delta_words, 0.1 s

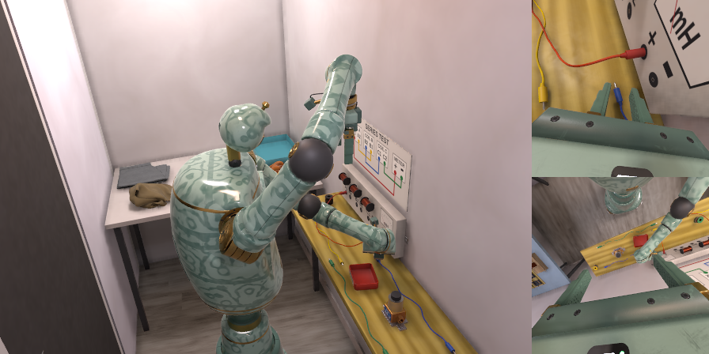R 168 485 1055, 0 100 0, -8 0 100, 110. L 338 1025 1299, 12 74 66, 98 1 -19, 34. Base. Camera 1072, -4 46 89, 100 8 0

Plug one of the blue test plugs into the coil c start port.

R right 0 L right 2 down 15 near 1 ccw 1 close 3 B500500500
